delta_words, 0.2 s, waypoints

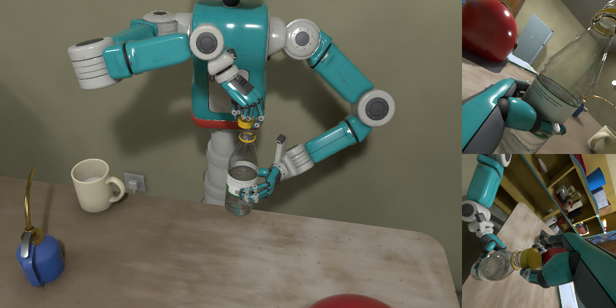R 42 479 680, 0 100 0, 89 0 -46, 27, tips 10 11 82, 16 48 83, 4 48 83, -6 28 40, -14 26 36. L 40 638 679, -99 -4 -13, -13 3 99, 54, tips 12 3 83, 14 -62 84, 2 -61 83, -9 -60 81, -19 -60 72. Camera 739, 2 64 77, 100 -3 0

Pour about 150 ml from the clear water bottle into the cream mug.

R left 1 up 1 close 15t500507499i500497499m500497499r500500500l500500500 L up 1 close 15t500465498i500516500m501512498r500505500l501502501
